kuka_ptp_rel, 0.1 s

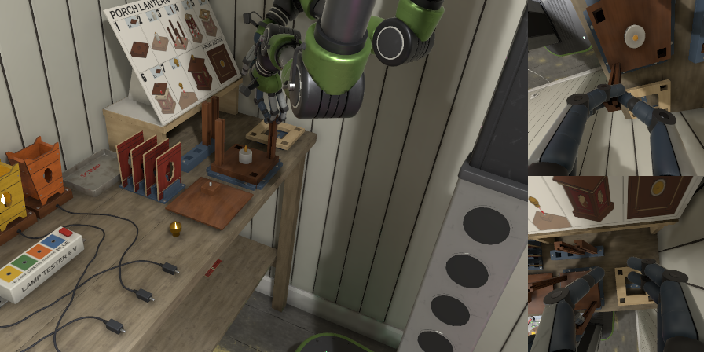R joints 16 8 93 47 -97 64, 583 -259 229, 42 6 -91, 14 -99 0, 32, tips 0 -25 145, 12 24 147, -12 24 147. L joints -46 13 77 -13 -53 -141, 449 -174 148, -9 -17 -98, 96 -28 -4, 0, tips 0 10 144, 12 3 142, -12 -16 146. Torso joints 843. Base. Camera -115 742 668, 44 -71 -55, -82 -56 6

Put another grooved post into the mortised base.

R: GRIP(32.1)
L: SET_thumb({thumb_x 0.0, thumb_y 7.0, thumb_z 3.0})
L: SET_index({index_x 0.0, index_y -2.0, index_z 1.0})
L: SET_middle({middle_x 0.0, middle_y -12.0, middle_z 6.0})
